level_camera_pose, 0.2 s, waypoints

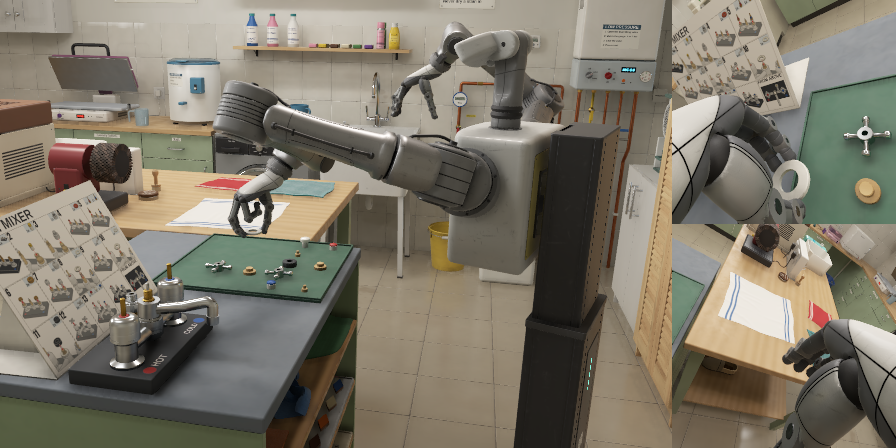R 232 227 1920, 0 100 0, -86 0 52, 104, tips 9 -10 133, 25 112 135, 7 113 135, -11 113 131. L -194 462 1507, 1 100 1, 92 -1 40, 36, tips 14 -23 134, 26 -76 135, 7 -76 135, -11 -47 60. Base. Camera 1464, 0 28 96, 100 -2 0
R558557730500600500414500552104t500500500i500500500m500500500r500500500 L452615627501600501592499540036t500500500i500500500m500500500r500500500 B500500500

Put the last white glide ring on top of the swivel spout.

L434611608500600500584500554022t500489498i499505499m500506498
